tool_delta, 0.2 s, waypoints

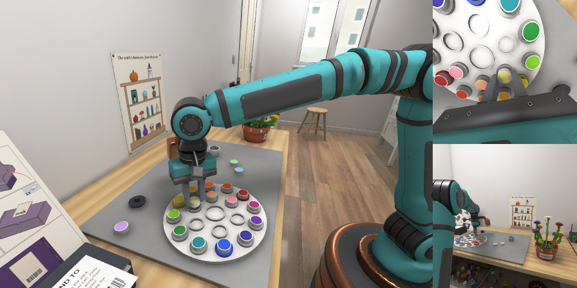R -53 361 430, 0 100 0, -90 0 -44, 28. Camera 417, 1 42 91, 100 -2 0

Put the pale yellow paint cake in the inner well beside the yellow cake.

R499500516500500500472
